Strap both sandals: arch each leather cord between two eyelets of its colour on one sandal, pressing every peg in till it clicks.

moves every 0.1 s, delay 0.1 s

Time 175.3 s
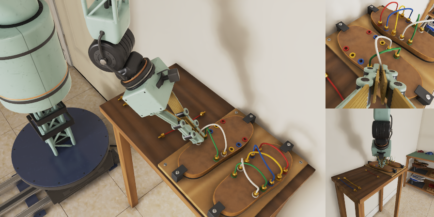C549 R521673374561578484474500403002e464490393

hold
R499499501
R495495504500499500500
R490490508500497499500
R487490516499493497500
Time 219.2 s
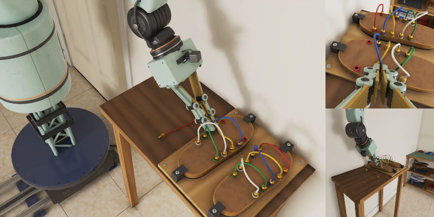C549 R532674385549576459436500423002e485491422

R500499500
R500498500
hold
hold
hold
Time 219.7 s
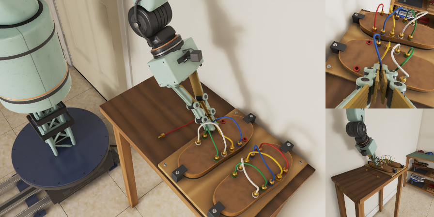C549 R532673385549577459436500423002e484490423

R500501500
R500503500500500500510
R501503500500500500507
hold
hold
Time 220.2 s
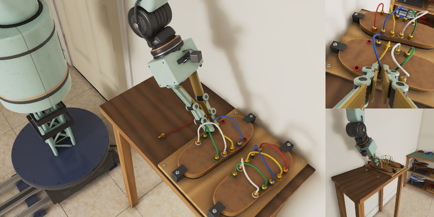C549 R532674385549577459436500423009e485490422

R500500500
R497496503500499500500
R493491506499497500500
R492490508498493498500
R493494509498489497500
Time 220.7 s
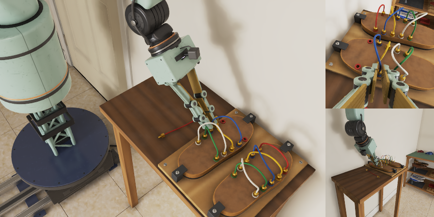C549 R530671387550577460438500422009e483489423

R495497508498485496500
R495498509498482495500
R495498508498481494500
R495499508499481494500
R495500508499481494500
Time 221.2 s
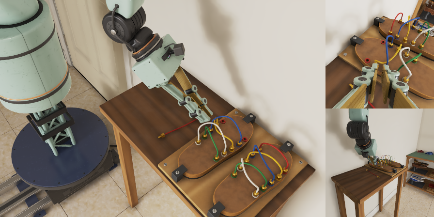C549 R527670391563572470458499409009e480491413

R496500508500481494500
R496500508500481493500
R496500507501480493500
R496500506501480493500
R497500506501480493500
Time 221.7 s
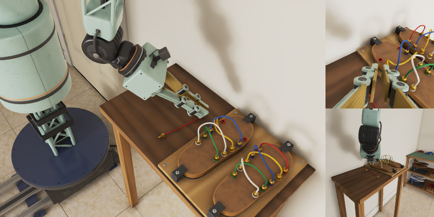C549 R525669395576564493492499400010e472497394

R497501507502480493500
R497501506502480493500
R496501506503481494500
R496502506503481494500
R497503506503481494500
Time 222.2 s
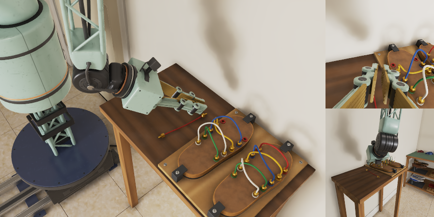C549 R524670399581556519524500403009e462504377

R498503505503481494500
R499504506503482495500
R499506505503484496500
R500510505502487496500
R501514505502491497500
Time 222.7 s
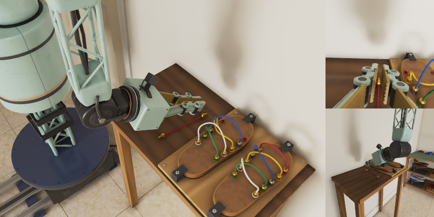C549 R523671402576548543550500413009e458512367

R503515504501495498500
R503513503
R502508501500500500500
hold
R500500500
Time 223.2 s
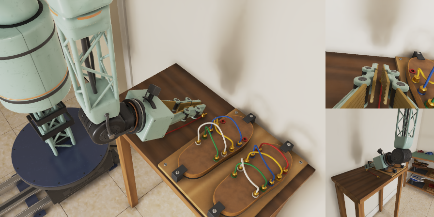C549 R524678404573545551557500418009e461521363

hold
R501501500
R503506498500501500500
R506511497500503500500
R506514497500503500500
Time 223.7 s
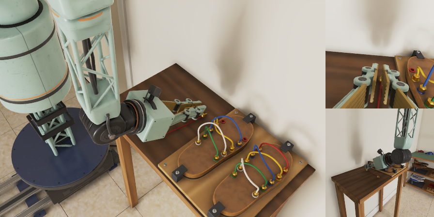C549 R525679403574545550556500417010e461522362

R504514498
R502512498
R501509499500501500500
hold
R500502500
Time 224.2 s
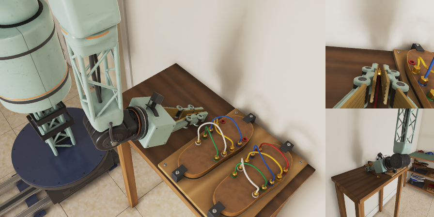C549 R527685402575545549554500416010e464529360

hold
R500501500499500501495
R500502500499500501495
R500502500500500500495
R500502500500500500495
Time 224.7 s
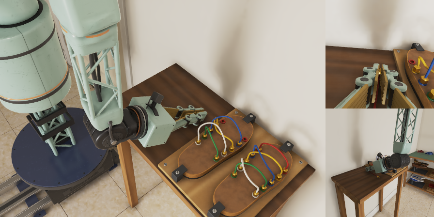C549 R526685402575546548554500416003e464528361

hold
hold
hold
hold
hold
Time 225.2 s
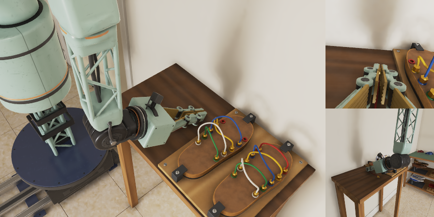C549 R526685402575545548554500416002e464528360

hold
R500492501
R499482500
R499469499499501502500
R499463498498503505500
